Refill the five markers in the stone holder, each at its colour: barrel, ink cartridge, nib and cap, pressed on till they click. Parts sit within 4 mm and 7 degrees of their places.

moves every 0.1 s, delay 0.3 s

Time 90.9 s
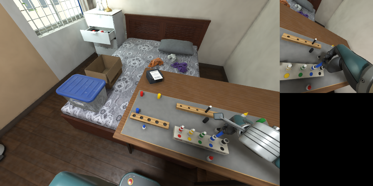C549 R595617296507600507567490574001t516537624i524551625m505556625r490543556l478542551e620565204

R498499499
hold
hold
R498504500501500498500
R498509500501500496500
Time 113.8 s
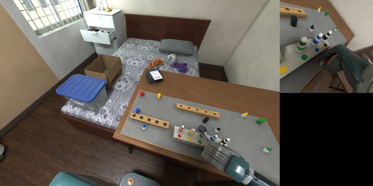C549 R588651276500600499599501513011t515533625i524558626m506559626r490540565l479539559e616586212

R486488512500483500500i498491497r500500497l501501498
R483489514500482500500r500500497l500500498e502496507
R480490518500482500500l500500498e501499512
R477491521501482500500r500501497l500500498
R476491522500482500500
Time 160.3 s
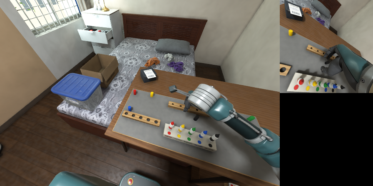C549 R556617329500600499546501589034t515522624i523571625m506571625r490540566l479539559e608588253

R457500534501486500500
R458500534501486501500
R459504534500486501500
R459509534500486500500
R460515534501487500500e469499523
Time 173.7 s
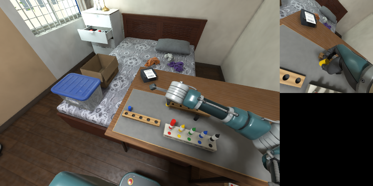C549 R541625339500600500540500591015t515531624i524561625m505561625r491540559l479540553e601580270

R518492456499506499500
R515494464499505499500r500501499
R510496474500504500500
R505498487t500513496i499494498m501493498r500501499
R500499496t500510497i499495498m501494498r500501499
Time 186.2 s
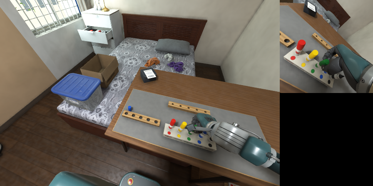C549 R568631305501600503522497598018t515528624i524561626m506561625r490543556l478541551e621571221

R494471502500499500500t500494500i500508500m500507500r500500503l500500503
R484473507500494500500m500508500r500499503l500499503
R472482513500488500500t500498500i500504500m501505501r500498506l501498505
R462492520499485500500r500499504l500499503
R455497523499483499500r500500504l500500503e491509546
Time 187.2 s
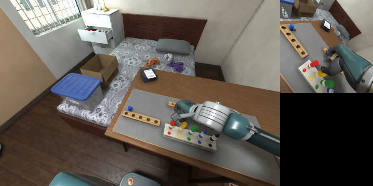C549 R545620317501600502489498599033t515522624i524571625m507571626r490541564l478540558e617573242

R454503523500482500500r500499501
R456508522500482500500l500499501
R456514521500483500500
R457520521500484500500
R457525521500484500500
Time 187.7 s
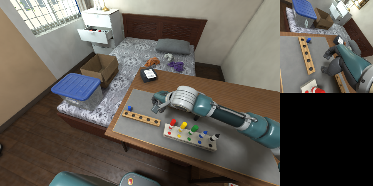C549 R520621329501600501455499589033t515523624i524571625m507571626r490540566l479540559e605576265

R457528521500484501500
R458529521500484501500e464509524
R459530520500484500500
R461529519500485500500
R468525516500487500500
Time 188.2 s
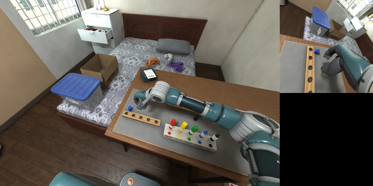C549 R497634341500600500430500571033t515523624i524571625m507571626r490540566l478539560e588582281

R477518511500491500500
R487509506
R496502501501499501500
R500500499
R500500499500500500500
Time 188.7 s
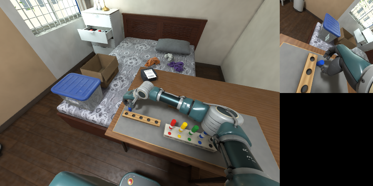C549 R480646349501600499415501553033t515523624i524571625m507571626r490540566l478539560e569587290

hold
hold
hold
hold
R500499499
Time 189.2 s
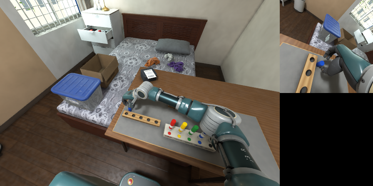C549 R480647349500600499415500553033t515523624i524571625m507571626r490540566l478539560e568587291

R501500499
R500500499
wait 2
R499508499
R498516499
R498519499
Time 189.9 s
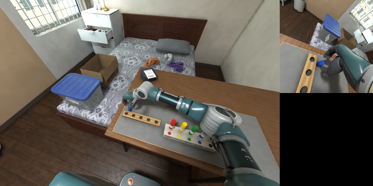C549 R480647349500600499415500553033t515523624i524571625m507571626r490540566l478539560e568587291

R499517499t500502500i500497500m500497500
R499512499t500505500i500495500m500494500
R499506499i500495500
Rt500504500i500495500m500494500
Rt500504500i500495500m500494500
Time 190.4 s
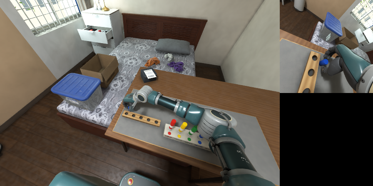C549 R480655349500600499415500553031t515523624i524569625m507570626r490540566l478539560e566591290

Ri500495500m500494500
R500497500t500499500i500495500m500499500
R500485500i500495500e503490504
R499470499i500494500e507482506
R499456499t500504499i499499499m500497499
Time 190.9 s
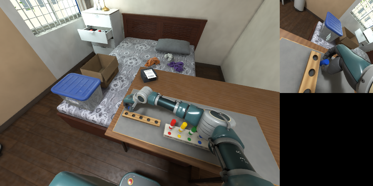C549 R480656349500600499415500553019t515528625i524561625m507562626r490540566l478539560e566592289

R499448499t501509498i499498498m500495498r500500498l501501499
R500445499t501511498r500500497l501500497
R502446497i499497499m499496498
R511451493t501511498i499495499m499495498r500500497l501500497
R520458489500502500500t501512497m499493497r500500497e523477495
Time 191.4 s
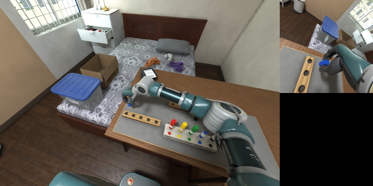C549 R480635349500600500415500553017t515528624i524559625m507561625r490540565l479539559e569583292

R525471487500509500500i499493498l501500498
R526484485499515499500i499494498r500500497l500500498
R532494482499518500500t501513496i499494498m500493497l500500498
R539497480500518500500t501515496i499493498m500492497r500501497l500500498
R544499477500518500500t501516495i499493497m500491496l500501498
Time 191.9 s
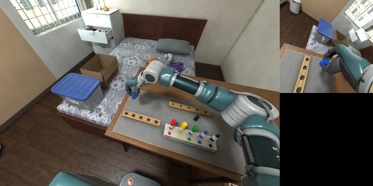C549 R489614345500600500420500561015t515529624i524558625m506561625r490540561l480539555e579571291

R545500476500518499500r500501498e536497468
R545500476499519499500
R544500477499519500500r499501499l500501499
R544500477500518500500
R545500476500518499500
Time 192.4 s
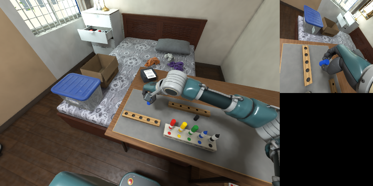C549 R512612334500600500446500584015t515530624i524558625m506561625r490541558l479540552e597570277

R545500476499518499500i498493498r500501499l500501499
R545500476499518500500e521494457
R545500477500518500500t500513496i498494498m500492497r500501499e519491455
R545500477500518499500t500511497i499495498m500493497r500501499e517491454
R545500477499519499500e514491454
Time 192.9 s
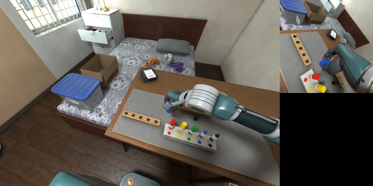C549 R537613322500600500478500598015t515530624i524558625m506561625r490542556l478542551e612569256

R543500477499519500500i499496499
R534500481500518500500
R527502485500517499500
R531507485500514499500
R537513481500511499500
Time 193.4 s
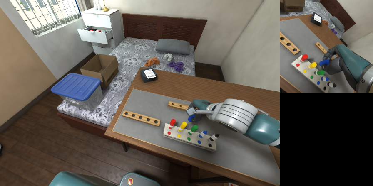C549 R562613310499600499513501599015t515529624i524558625m506561625r490543555l478542550e621565232

R534515481500509500500
R524513486500507500500
R511508494
R502502499500502499500
hold
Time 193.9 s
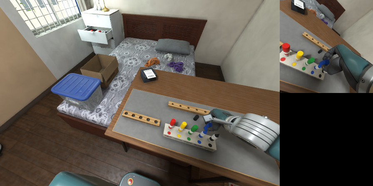C549 R579618301500600500535500594015t515529624i523559625m506561625r490543555l478542550e622562214

R498499499500500500500
hold
hold
hold
hold
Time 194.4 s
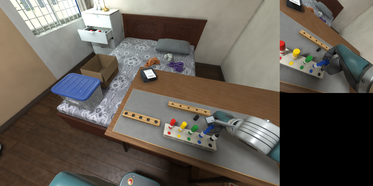C549 R581620300500600500538500593015t515529624i523559625m506561625r490543555l478542550e622561211

R498500501
hold
R498499500
hold
hold
hold
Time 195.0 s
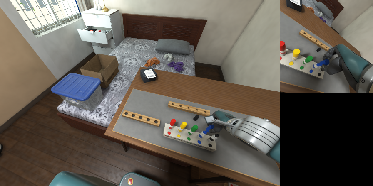C549 R581619301500600500538500593015t515529624i523559625m506561625r490543555l478542550e622561211

R498509500501500499500
R498518500502500499500
R498521499
R499520499
R498517499501500500500
R498512499
R499507499
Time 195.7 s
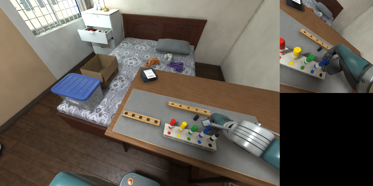C549 R581627301501600501538499593015t515529624i523559625m506561625r490543555l478542550e621564212

R499503499t499512497
Rt500514496i499494498
Rt500515496m499492497
Rt500512497i499495499m500493498
R499501499t500504499i500499499m500498499
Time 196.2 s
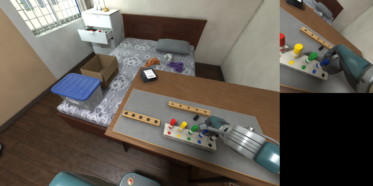C549 R581631301501600503538497593015t515529624i523558625m506561625r490543555l478542550e622565212

Rt500499500i500501500m501500500
R499501499t500499500i500502500m500501500
Rt500498500i500502500m500502500
Rt500498500i500503500m500503500
R499497499
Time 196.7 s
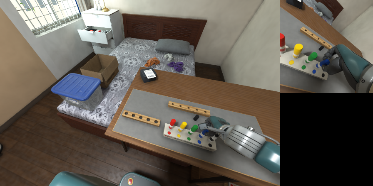C549 R581631301501600502538498593017t514528624i524559625m507561625r490543555l478542550e622565212

R499484500t501494500i500510500m500507500r500499502l500499501
R500471504t501496500r500498506l501498505
R503469516500505500500t501498500r500499504l500498504
R507476529499510500500m500502500r500499507l501499506e501500530
R510493540498513500500
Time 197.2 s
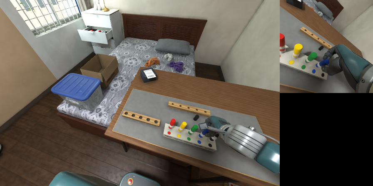C549 R581628301501600502538498593025t514525624i524564625m507566625r490543556l478542551e621564212

R512510545499514500500r500499505l501499504
R510527539499512500500r500500502l500500502
R508539530500510500500
R507545524500508500500l500500501
R506545521500507500500
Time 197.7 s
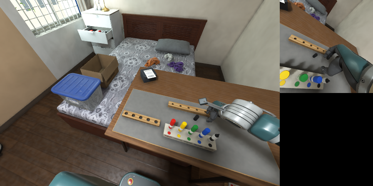C549 R586621317500600500553500585033t515523624i524571625m507571625r490540565l479539558e621566228

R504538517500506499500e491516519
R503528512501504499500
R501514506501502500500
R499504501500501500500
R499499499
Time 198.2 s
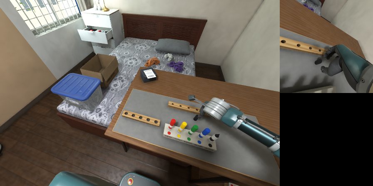C549 R589643331500600498565501576033t515523624i524571625m507571625r490540566l479539560e616577242

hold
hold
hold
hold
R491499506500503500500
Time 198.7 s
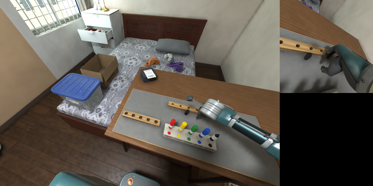C549 R590647332500600499567501574033t515523624i524571625m507571625r490540566l479539560e615579244

R483499514500506500500
R476500520501508500500
R474499522501510499500
R477499518500509499500
R483499513500506500500
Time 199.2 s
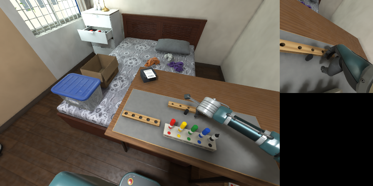C549 R587647336500600499570501571033t515523624i524571625m507571625r490540566l479539560e613580248

R491499506500503500500e494500510
Re498497505
hold
hold
R499508500
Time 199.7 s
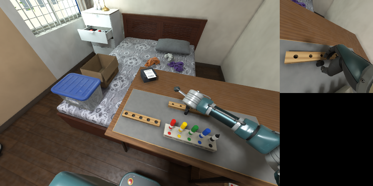C549 R577647344500600499579500561033t515523624i524571625m507571625r490540566l479539560e605584260

R499516500
R499519499
R499516499t500502500i500498500m500497500
R498511499t500504500i500496500m500495500
R498506499t500504500
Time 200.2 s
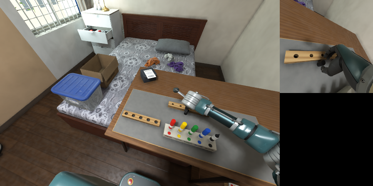C549 R577650344500600499579500561033t515523624i524571625m507571625r490540566l479539560e604585261

Rt500504500i500496500m500495500
Rt500504500m500495500
Ri500496500m500495500
R497502498t500504500i500496500m500495500
R497489498t500499500i500496500m499500500
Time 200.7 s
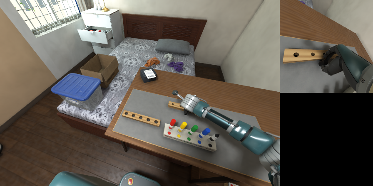C549 R578655344501600500579499561025t515527624i523568625m507566625r490540566l479539560e604588261

R497473498i500495500m500501500
R500455497i500495500e511479498
R502448491i500495500e513475495
R506450480500501500500i500495500e516478486
R510459469500503500500t500504499i500499499m500498499e518481477
